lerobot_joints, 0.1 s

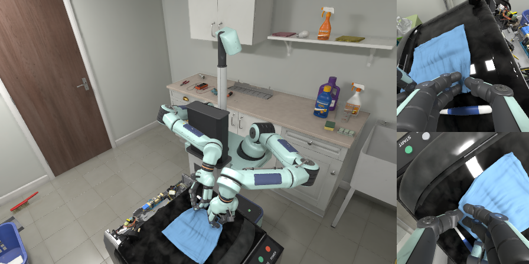R joints -57 -67 87 91 36 118 -38, -490 -345 1010, -3 18 -98, -80 59 13, 0, tips 0 -10 177, 15 9 178, -15 9 179. L joints 11 -70 123 94 76 91 -45, -488 -205 1005, -56 -8 -82, 7 99 -15, 4, tips 0 15 177, 15 -12 178, -15 -12 179. Torso joints 540. Camera -961 -733 1869, 59 60 -54, 69 -73 -6
{"right_j1.pos": -56.9, "right_j2.pos": -66.9, "right_j3.pos": 87.4, "right_j4.pos": 91.4, "right_j5.pos": 35.8, "right_j6.pos": 118.5, "right_j7.pos": -37.9, "right_grip.pos": 0, "right_thumb_x.pos": 0.0, "right_thumb_y.pos": -10.0, "right_thumb_z.pos": 177.3, "right_index_x.pos": 15.2, "right_index_y.pos": 9.4, "right_index_z.pos": 178.3, "right_middle_x.pos": -15.2, "right_middle_y.pos": 8.5, "right_middle_z.pos": 178.7, "left_j1.pos": 10.9, "left_j2.pos": -69.7, "left_j3.pos": 123.1, "left_j4.pos": 94.4, "left_j5.pos": 76.2, "left_j6.pos": 91.2, "left_j7.pos": -44.8, "left_grip.pos": 3, "left_thumb_x.pos": 0.0, "left_thumb_y.pos": 14.6, "left_thumb_z.pos": 176.6, "left_index_x.pos": 15.2, "left_index_y.pos": -11.7, "left_index_z.pos": 178.1, "left_middle_x.pos": -15.2, "left_middle_y.pos": -12.3, "left_middle_z.pos": 178.6, "t1.pos": 540.4}

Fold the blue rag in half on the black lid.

{"right_j1.pos": -56.9, "right_j2.pos": -66.9, "right_j3.pos": 87.4, "right_j4.pos": 91.4, "right_j5.pos": 35.7, "right_j6.pos": 118.5, "right_j7.pos": -37.9, "right_grip.pos": 0, "right_thumb_x.pos": 0.0, "right_thumb_y.pos": 15.8, "right_thumb_z.pos": 163.9, "right_index_x.pos": 15.2, "right_index_y.pos": -10.2, "right_index_z.pos": 169.6, "right_middle_x.pos": -15.2, "right_middle_y.pos": -10.8, "right_middle_z.pos": 169.2, "left_j1.pos": 10.9, "left_j2.pos": -69.6, "left_j3.pos": 123.3, "left_j4.pos": 94.7, "left_j5.pos": 76.5, "left_j6.pos": 90.9, "left_j7.pos": -46.3, "left_grip.pos": 0, "left_thumb_x.pos": 0.0, "left_thumb_y.pos": 9.6, "left_thumb_z.pos": 176.6, "left_index_x.pos": 15.2, "left_index_y.pos": -6.7, "left_index_z.pos": 178.1, "left_middle_x.pos": -15.2, "left_middle_y.pos": -6.3, "left_middle_z.pos": 177.6, "t1.pos": 540.4}
